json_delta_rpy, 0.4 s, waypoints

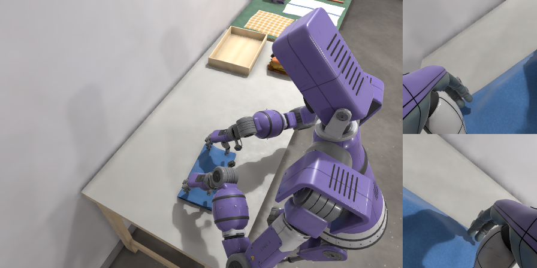R 423 -97 59, 0 0 -100, 100 4 0, 64, tips 15 7 124, 21 87 125, 4 87 125, -13 87 122. L 413 113 58, 0 0 -100, -100 -4 0, 65, tips 15 -7 124, 21 -87 126, 4 -87 125, -13 -87 122. Base. Camera 167 597 1091, 27 -56 -78, -90 -43 0

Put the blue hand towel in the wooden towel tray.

{"right": {"position": {"x": -0.3, "y": 0.7, "z": -10.4}, "rotation": {"roll": 0.0, "pitch": 0.1, "yaw": 0.0}, "grip": 0.48, "thumb": {"thumb_x": 0.1, "thumb_y": 10.1, "thumb_z": -0.5}, "index": {"index_x": 0.0, "index_y": -7.4, "index_z": 0.0}, "middle": {"middle_x": 0.0, "middle_y": -5.4, "middle_z": -0.5}, "ring": {"ring_x": 0.0, "ring_y": -5.0, "ring_z": 0.0}}, "left": {"position": {"x": 0.1, "y": 0.3, "z": -10.5}, "grip": 0.56, "thumb": {"thumb_x": 0.1, "thumb_y": -6.5, "thumb_z": 0.0}, "index": {"index_x": 0.0, "index_y": 5.2, "index_z": 0.0}, "middle": {"middle_x": 0.0, "middle_y": 5.2, "middle_z": 0.0}, "ring": {"ring_x": 0.0, "ring_y": 5.0, "ring_z": 0.0}}, "base": {"forward": 0.0, "left": -0.1, "turn_left": 0.0}}
